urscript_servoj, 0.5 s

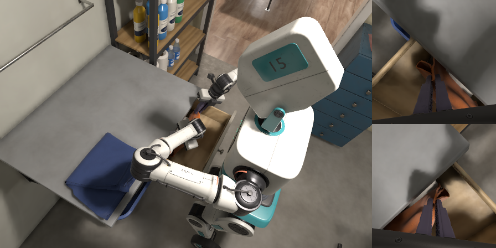R joints 49 71 -69 137 -125 73 -62, 366 -231 129, 29 13 -95, -73 -60 -31, 8. L joints 94 14 -113 120 -119 67 -15, 369 -14 129, 29 -14 -94, 72 -61 32, 7. Torso joints 335. Base. Camera 179 563 1201, 16 -53 -83, -89 -45 12
servoj([0.8470, 1.2338, -1.1999, 2.3923, -2.1754, 1.2704, -1.0834]) # right
rq_move(240) # right
servoj([1.6389, 0.2367, -1.9748, 2.0913, -2.0703, 1.1713, -0.2568]) # left
rq_move(240) # left
set_torso([0.335])
set_base([0.000, 0.000, 0.0000])

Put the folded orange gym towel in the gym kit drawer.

servoj([0.8140, 1.2209, -1.2234, 2.3860, -2.2218, 1.2639, -1.0607]) # right
rq_move(241) # right
servoj([1.6096, 0.2167, -1.9945, 2.0746, -2.0798, 1.1725, -0.2522]) # left
rq_move(247) # left
